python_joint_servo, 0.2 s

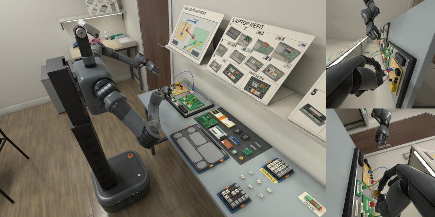R joints 22 62 -59 128 -18 -31 36, 515 -58 109, 70 5 -71, 33 86 38, 1, tips 17 34 108, 25 56 110, 6 45 63, -14 42 57. L joints 41 87 -71 94 2 41 16, 589 281 120, 68 -30 -67, 18 95 -24, 0, tips 35 -77 94, 30 -110 120, 6 -40 65, -13 -38 59. Torso joints 631. Base. Camera -11 -1042 877, 33 71 -62, 89 -46 -6
right.servo_j([0.380, 1.081, -1.026, 2.226, -0.319, -0.535, 0.621])
right.gripper.move(0.001)
right.move_thumb(0.017, 0.034, 0.108)
right.move_index(0.025, 0.056, 0.110)
right.move_middle(0.006, 0.045, 0.063)
right.move_ring(-0.014, 0.042, 0.057)
left.servo_j([0.710, 1.519, -1.247, 1.634, 0.028, 0.722, 0.277])
left.gripper.move(0.000)
left.move_thumb(0.035, -0.077, 0.094)
left.move_index(0.030, -0.110, 0.120)
left.move_middle(0.006, -0.040, 0.065)
left.move_ring(-0.013, -0.038, 0.059)
torso.move(0.631)
base.move(0.000, 0.000, 0.000)

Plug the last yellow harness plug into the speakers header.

right.servo_j([0.420, 1.084, -1.029, 2.139, -0.360, -0.418, 0.547])
right.gripper.move(0.000)
right.move_thumb(0.019, 0.046, 0.102)
right.move_index(0.024, 0.043, 0.102)
right.move_ring(-0.013, 0.043, 0.057)
left.servo_j([0.723, 1.467, -1.248, 1.523, 0.005, 0.796, 0.211])
left.move_thumb(0.035, -0.078, 0.094)
left.move_index(0.029, -0.110, 0.121)
